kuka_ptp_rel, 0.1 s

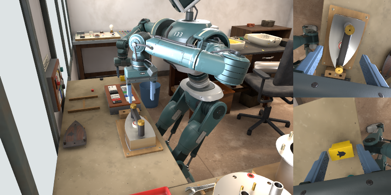R joints 56 93 -75 133 -102 75 140, 286 -364 40, 2 -1 -100, -99 13 -2, 57. L joints 100 66 -87 114 99 -100 -48, 399 297 195, 0 0 -100, 99 -11 0, 75. Torso joints 348. Base. Camera 649 979 560, -33 -83 -45, -93 37 0

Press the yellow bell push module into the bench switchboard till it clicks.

; hold
